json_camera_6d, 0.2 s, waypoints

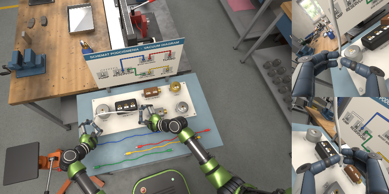R -32 68 955, -66 -54 52, 45 -84 -30, 2, tips 0 -9 126, 12 10 131, -12 12 131. L -288 134 950, -4 -76 65, 81 36 46, 3, tips 0 9 126, 12 -11 131, -12 -12 131. Base. Camera 1075, 0 -41 -91
{"right": {"position": [-0.032, 0.068, 0.955], "rotation": [-0.597, -0.031, -0.802, 0.450, -0.840, -0.302], "gripper": 0.002, "thumb": [0.000, -0.009, 0.126], "index": [0.012, 0.010, 0.131], "middle": [-0.012, 0.012, 0.131]}, "left": {"position": [-0.288, 0.134, 0.950], "rotation": [0.585, -0.545, -0.601, 0.811, 0.360, 0.462], "gripper": 0.003, "thumb": [0.000, 0.009, 0.126], "index": [0.012, -0.011, 0.131], "middle": [-0.012, -0.012, 0.131]}, "base": [0.000, 0.000, 0.000]}

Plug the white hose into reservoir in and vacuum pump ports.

{"right": {"position": [-0.091, 0.040, 0.958], "rotation": [-0.385, -0.194, -0.903, 0.625, -0.774, -0.100], "gripper": 0.000, "thumb": [0.000, 0.010, 0.111], "index": [0.012, -0.009, 0.117], "middle": [-0.012, -0.007, 0.118]}, "left": {"position": [-0.276, 0.083, 0.952], "rotation": [0.392, -0.516, -0.762, 0.913, 0.116, 0.390], "gripper": 0.000, "thumb": [0.000, -0.010, 0.111], "index": [0.012, 0.008, 0.118], "middle": [-0.012, 0.007, 0.119]}, "base": [0.000, 0.000, 0.000]}
